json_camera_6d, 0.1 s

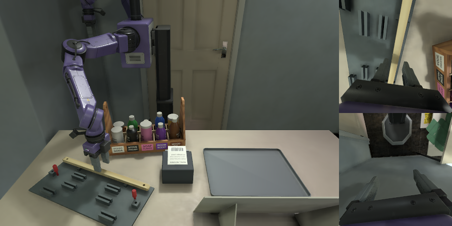R -492 -496 1345, 1 87 49, 11 48 -87, 94. L -265 200 819, 1 87 49, 39 -45 80, 39. Base. Camera 640, -1 -87 -49
{"right": {"position": [-0.492, -0.496, 1.345], "rotation": [0.994, -0.059, 0.096, 0.112, 0.482, -0.869], "gripper": 0.094}, "left": {"position": [-0.265, 0.200, 0.819], "rotation": [-0.922, -0.182, 0.342, 0.387, -0.453, 0.803], "gripper": 0.039}, "base": [0.000, 0.000, 0.000]}

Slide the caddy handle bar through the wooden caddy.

{"right": {"position": [-0.492, -0.496, 1.345], "rotation": [0.994, -0.059, 0.096, 0.112, 0.482, -0.869], "gripper": 0.094}, "left": {"position": [-0.267, 0.206, 0.822], "rotation": [-0.922, -0.182, 0.341, 0.387, -0.453, 0.803], "gripper": 0.039}, "base": [0.000, 0.000, 0.000]}
